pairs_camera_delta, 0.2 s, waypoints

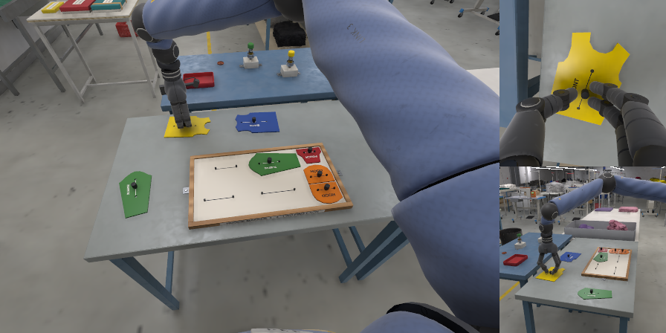R -256 -180 917, 0 66 75, 29 72 -63, 19, tips 0 -20 176, 15 21 178, -15 20 177. Base. Camera 605, 0 -65 -76

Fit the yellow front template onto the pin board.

position x=+0 y=+0 z=+0 rotation rx=+0.1 ry=+0.0 rz=+0.0 grip=-4 thumb thumb_x=+0 thumb_y=+2 thumb_z=-1 index index_x=+0 index_y=-1 index_z=+0 middle middle_x=+0 middle_y=-2 middle_z=+0 | base forward=+0 left=+0 turn_left=+0.0
